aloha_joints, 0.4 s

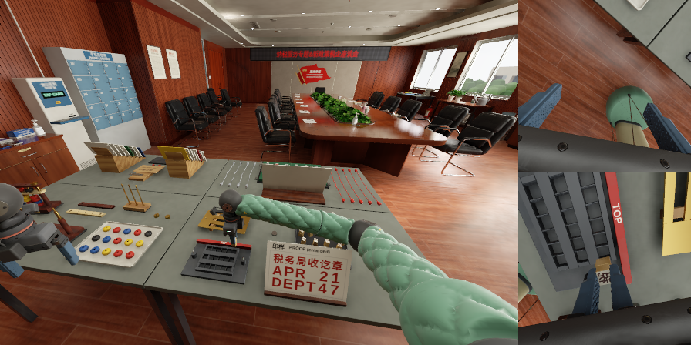R joints 54 33 -66 108 -118 101 -2, 706 -73 106, 0 0 -100, 92 -40 0, 15. L joints 103 78 -104 125 -89 87 -134, 593 433 294, 0 0 -100, 0 -100 0, 110. Torso joints 755. Camera 149 -20 741, 84 -25 -48, -28 -96 1
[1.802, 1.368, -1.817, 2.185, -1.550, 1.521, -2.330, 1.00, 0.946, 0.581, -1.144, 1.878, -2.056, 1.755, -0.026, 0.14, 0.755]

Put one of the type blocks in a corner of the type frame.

[1.804, 1.357, -1.816, 2.181, -1.546, 1.526, -2.324, 1.00, 0.937, 0.577, -1.142, 1.867, -2.066, 1.749, -0.019, 0.00, 0.752]
